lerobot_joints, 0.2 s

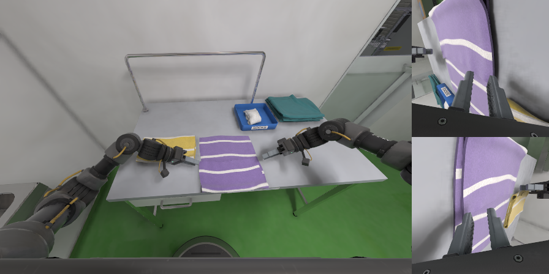R joints 68 57 -84 86 -53 40 99, 505 -283 863, -6 82 -57, -39 50 77, 21. L joints 37 30 -40 104 -69 -6 117, 480 52 848, 6 -82 -57, 30 56 -77, 21. Torso joints 708. Base. Head 0 47. Camera 130 0 1403, 68 0 -73, 0 -100 0
{"right_j1.pos": 68.2, "right_j2.pos": 57.3, "right_j3.pos": -84.1, "right_j4.pos": 85.8, "right_j5.pos": -52.6, "right_j6.pos": 40.2, "right_j7.pos": 98.7, "right_grip.pos": 19, "left_j1.pos": 37.4, "left_j2.pos": 29.7, "left_j3.pos": -39.5, "left_j4.pos": 103.8, "left_j5.pos": -68.6, "left_j6.pos": -6.4, "left_j7.pos": 117.2, "left_grip.pos": 19, "t1.pos": 707.5, "forward.pos": 0.0, "left.pos": 0.0, "turn_left.pos": 0.0, "pan.pos": -0.1, "tilt.pos": 47.1}

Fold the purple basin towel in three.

{"right_j1.pos": 68.2, "right_j2.pos": 57.2, "right_j3.pos": -84.2, "right_j4.pos": 85.7, "right_j5.pos": -52.6, "right_j6.pos": 40.2, "right_j7.pos": 98.7, "right_grip.pos": 19, "left_j1.pos": 37.4, "left_j2.pos": 29.7, "left_j3.pos": -39.5, "left_j4.pos": 103.8, "left_j5.pos": -68.6, "left_j6.pos": -6.4, "left_j7.pos": 117.1, "left_grip.pos": 19, "t1.pos": 707.5, "forward.pos": -0.1, "left.pos": 0.0, "turn_left.pos": 0.0, "pan.pos": -0.2, "tilt.pos": 47.1}
